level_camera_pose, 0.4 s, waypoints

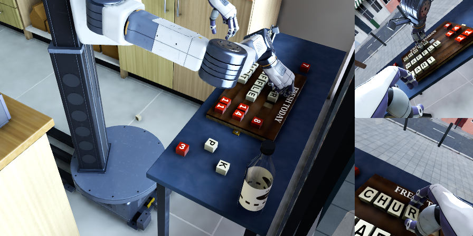R 374 788 975, 6 96 28, 85 10 -51, 26, tips 15 26 124, 24 66 125, 6 67 125, -10 43 56, -22 42 51. L 183 698 1187, -1 100 0, -86 0 52, 42, tips 14 -18 124, 23 -75 125, 7 -75 125, -10 -40 66, -21 -39 60. Base. Camera 1588, 2 69 72, 100 -3 0
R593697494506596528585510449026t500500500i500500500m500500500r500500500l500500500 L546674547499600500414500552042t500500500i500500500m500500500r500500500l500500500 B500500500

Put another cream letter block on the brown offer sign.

R593698495509598516585501448011t501515496i499492498m500494498l501499500 L546675547499600500414500552042i500499500
